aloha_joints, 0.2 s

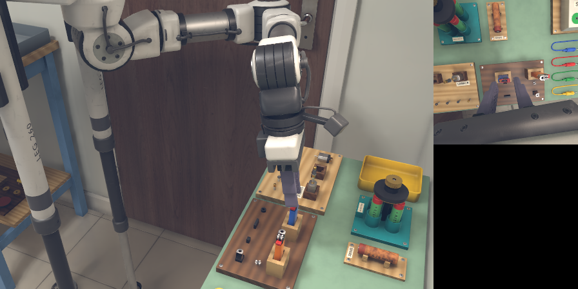R joints -36 88 81 125 98 91 -84, 641 -194 108, 20 -11 -97, -6 -99 10, 31. Torso joints 615. Camera 633 -784 606, -17 81 -57, 98 20 0
[-0.637, 1.539, 1.413, 2.176, 1.709, 1.595, -1.471, 0.28, 0.615]

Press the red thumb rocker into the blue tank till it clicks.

[-0.624, 1.503, 1.371, 2.082, 1.568, 1.641, -1.470, 0.11, 0.612]
